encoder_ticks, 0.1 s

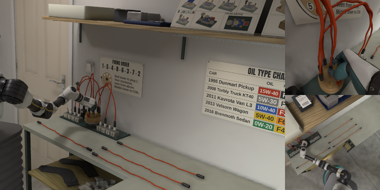R joints 57 -4 41 -49 -62 109, 754 -285 932, 61 -1 -79, 10 -99 9, 2, tips 17 35 124, 16 58 125, 6 46 63, -11 44 55, -22 42 51. Torso joints 316. Base. Camera -1237 -1083 1595, 94 21 -25, 24 -97 6
2692,1997,2514,1493,1341,3290,2,17,35,124,16,58,125,6,46,63,-11,44,55,-22,42,51,316,0,0,2048

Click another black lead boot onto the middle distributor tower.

2685,1994,2482,1449,1363,3324,0,19,68,107,23,25,106,6,46,63,-11,44,55,-21,42,51,315,0,0,2048
